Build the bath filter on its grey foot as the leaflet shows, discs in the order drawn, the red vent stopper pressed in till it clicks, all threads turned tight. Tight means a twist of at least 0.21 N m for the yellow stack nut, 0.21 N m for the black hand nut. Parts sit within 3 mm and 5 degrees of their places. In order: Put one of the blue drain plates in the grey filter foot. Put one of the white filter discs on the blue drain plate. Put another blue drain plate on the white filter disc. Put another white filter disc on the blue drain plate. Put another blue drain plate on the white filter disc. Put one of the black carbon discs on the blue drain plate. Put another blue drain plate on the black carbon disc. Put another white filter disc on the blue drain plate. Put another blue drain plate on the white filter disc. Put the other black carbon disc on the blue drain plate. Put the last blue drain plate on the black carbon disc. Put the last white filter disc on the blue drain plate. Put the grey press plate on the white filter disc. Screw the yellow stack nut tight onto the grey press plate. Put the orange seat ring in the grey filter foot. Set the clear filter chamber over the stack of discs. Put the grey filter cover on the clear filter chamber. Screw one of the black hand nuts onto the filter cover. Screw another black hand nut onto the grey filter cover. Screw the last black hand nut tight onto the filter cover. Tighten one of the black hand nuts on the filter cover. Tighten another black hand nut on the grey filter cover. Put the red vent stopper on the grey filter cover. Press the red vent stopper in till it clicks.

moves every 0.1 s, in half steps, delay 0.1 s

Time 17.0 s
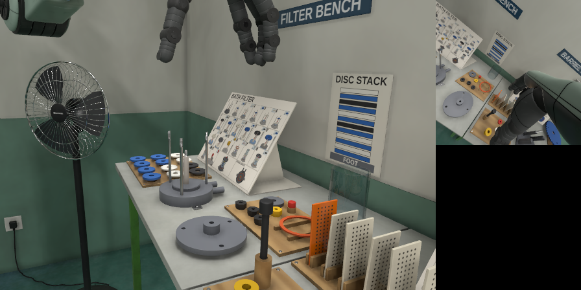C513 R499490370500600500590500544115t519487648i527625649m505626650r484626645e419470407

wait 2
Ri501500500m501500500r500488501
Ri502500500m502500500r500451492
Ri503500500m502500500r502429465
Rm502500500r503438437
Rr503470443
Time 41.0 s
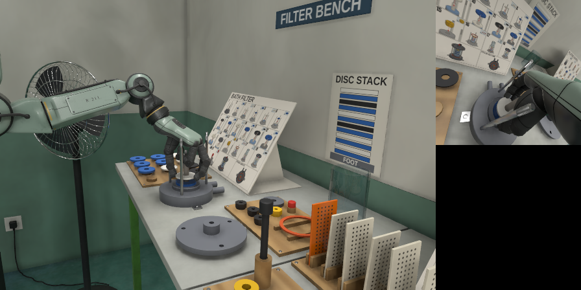C513 R479570471500600499599500486050t519521649i531589650m508591650r487551567e375522428

R500508500t500499500i500501500m500501500
Ri500501500m500501500
Rt500497500i500503500m500503500
hold
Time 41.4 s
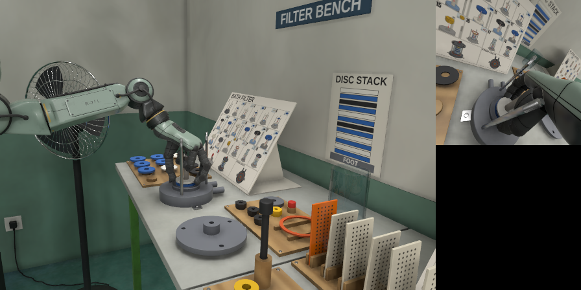C513 R479571471500600500599500486053t519519649i531591650m508593650r487551567e375522428

Rt500498500r500499502
R500494500i500502500r500498506
R500470500t500498500i500503500m500502500r500498509
R500444500i500503500r500498508
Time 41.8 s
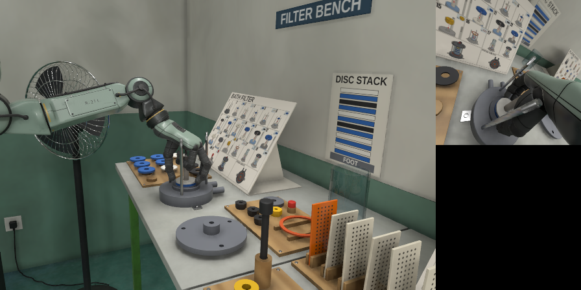C513 R479568471500600500599500486058t519517649i531594650m508595650r487549573e375522428

R500420500r500499506
R500406500r500500504
R500402500
R500400500r500500501
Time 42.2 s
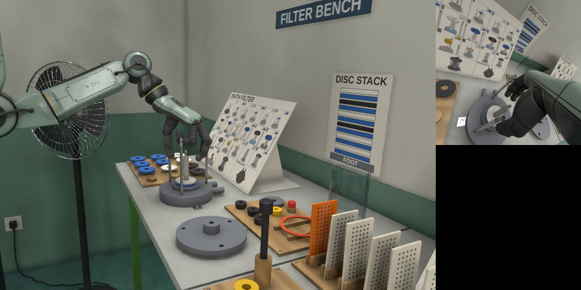C513 R479548471500600500599500486061t519516649i531596650m508596650r487549579e379522430

R499400503
R493408509
R473444533498504501500
R451486558498510501500
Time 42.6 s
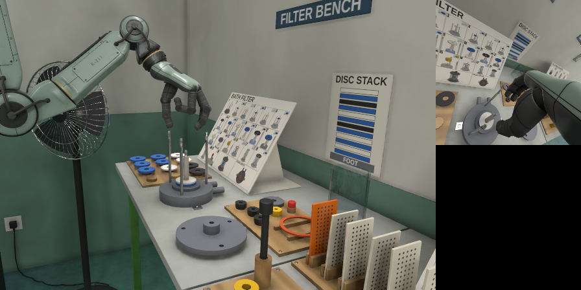C513 R476530474501600500599499484061t519516649i531596650m508596650r487548579e386522435

R440520569501510502500
R440540569501508502500
R444552567501508502500
R445556565501510502500
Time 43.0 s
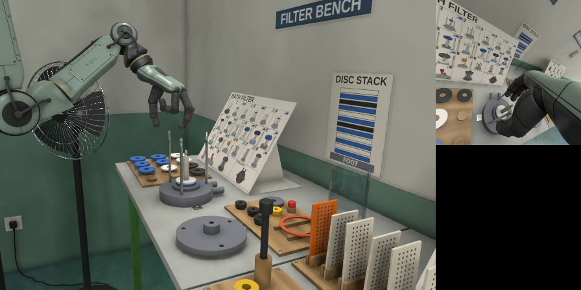C513 R463537490501600500597499477061t519516649i531596650m508596650r487548579e383522435

R446558562501510502500
R448560561501508502500
R449562558501506502500
R451564558501506502500
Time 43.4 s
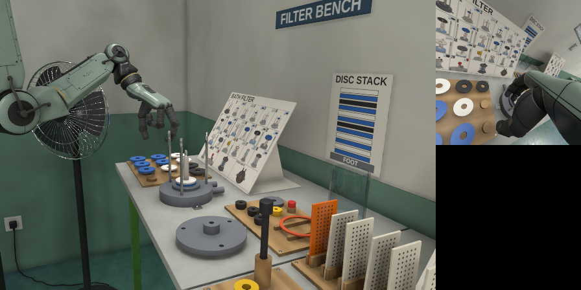C513 R452551503501600499596499470061t519516649i531596650m508596650r487548579e383522437

R453568554503508501500
R457570548503506501500
R469564535501504502500
R483552520
